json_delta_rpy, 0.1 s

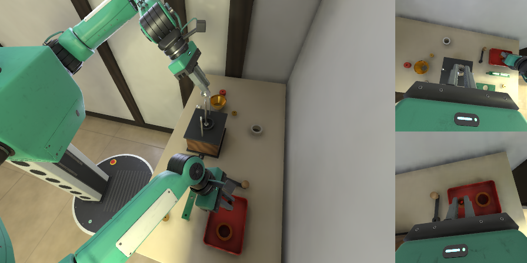R 737 -222 904, 56 -14 -82, -23 -97 0, 15. L 655 77 1110, 55 -14 -83, -24 -97 0, 15. Base. Camera 688 -379 1474, -9 60 -80, 100 7 -6

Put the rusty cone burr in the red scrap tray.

{"right": {"position": {"x": 0.0, "y": -0.1, "z": -3.1}, "grip": 0.00}, "left": {"position": {"x": -0.3, "y": 0.2, "z": -2.3}, "grip": 0.00}}
